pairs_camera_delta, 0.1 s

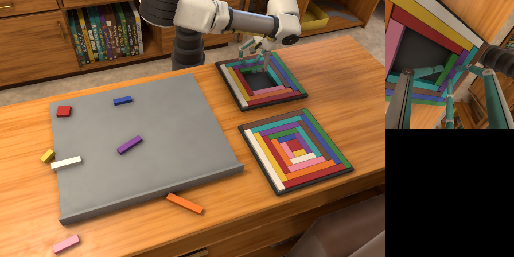R 217 -235 1158, -13 34 93, -28 -91 30, 34, tips 0 -24 200, 20 12 199, -20 11 199. Base. Camera 776, 4 -63 -78

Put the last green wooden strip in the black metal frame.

position x=+1 y=+1 z=-1 rotation rx=+0.1 ry=+0.0 rz=+0.0 grip=+5 thumb thumb_x=+0 thumb_y=-1 thumb_z=+0 index index_x=+3 index_y=+1 index_z=+0 middle middle_x=-3 middle_y=+2 middle_z=+0 | base forward=+0 left=+0 turn_left=+0.0
